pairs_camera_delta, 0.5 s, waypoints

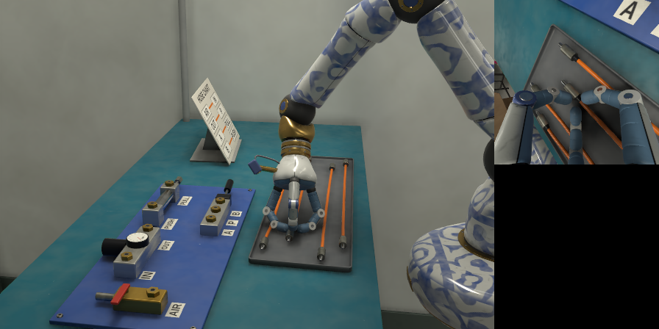R 88 130 1080, -6 96 -28, 8 28 96, 17, tips 0 -16 133, 15 7 132, -15 7 132. Base. Camera 497, 0 -94 -34

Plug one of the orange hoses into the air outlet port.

position x=+0 y=+5 z=+1 rotation rx=-0.7 ry=+0.1 rz=-0.2 grip=-6 thumb thumb_x=+0 thumb_y=+0 thumb_z=-1 index index_x=-2 index_y=+0 index_z=+0 middle middle_x=+8 middle_y=-3 middle_z=+0 | base forward=+0 left=+0 turn_left=+0.0
